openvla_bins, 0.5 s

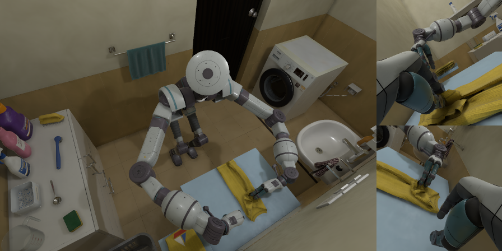R 235 509 1041, 11 51 85, 94 -33 8, 16, tips 21 32 153, 23 83 155, 9 54 93. L 414 434 1201, -62 68 40, 60 8 79, 0, tips 19 -51 153, 32 -66 156, 7 -60 153. Base. Camera 2055, 6 -57 -82

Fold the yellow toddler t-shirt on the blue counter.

128 128 128 128 128 128 34 128 128 128 128 128 128 128 128 128 126 134 136 130 131 126 0 128 128 128 128 128 128 128 128 128 128 128 128
